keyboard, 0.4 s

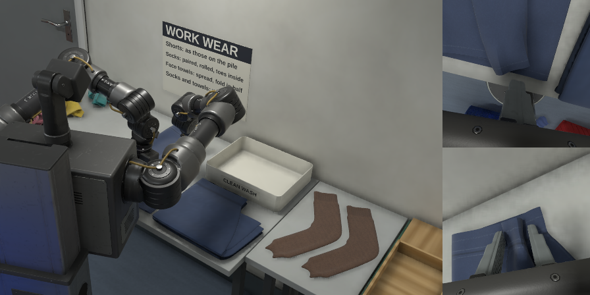R -41 1067 1740, 19 73 66, 77 31 -56, 34. L -212 997 1350, -9 100 -1, 81 7 -59, 0. Base. Camera 1847, 3 54 84, 100 -5 0

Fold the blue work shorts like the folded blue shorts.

R> a1 w2 k3 l3 z3
